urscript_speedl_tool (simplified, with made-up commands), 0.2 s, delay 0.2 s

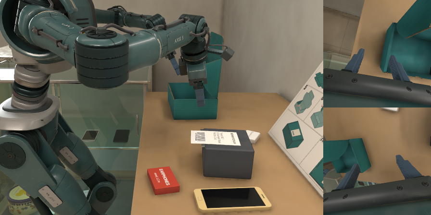R 112 239 847, 19 87 45, 0 46 -89, 87. L 70 265 1254, 45 89 1, 5 -1 -100, 60. Base. Camera 1204, 0 32 95, 100 -1 0

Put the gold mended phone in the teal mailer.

right: speedl(in_tool([0.042, 0.246, -0.072, -0.37, -0.34, -0.08]), a=5)
right: rq_move(54)
left: speedl(in_tool([0.095, -0.163, -0.075, -0.44, -0.14, -0.22]), a=5)
left: rq_move(116)
set_base([0.000, 0.000, 0.00])
